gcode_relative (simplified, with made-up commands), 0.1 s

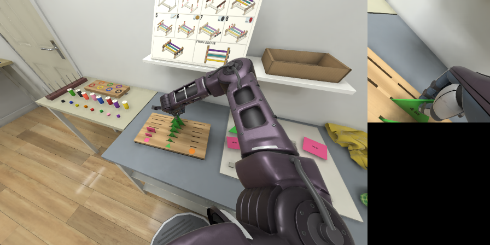R 576 -237 76, 0 -5 -100, 72 -70 3, 0, tips 12 31 105, 19 43 106, 5 43 106, -8 35 51, -18 33 46. Base. Head -28 47. Camera 122 -40 558, 60 -32 -73, -47 -88 0

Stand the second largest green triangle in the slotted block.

G91 G1 X0.3 Y0.4 Z-1.4 A0.0 B0.0 C0.0 S0.3
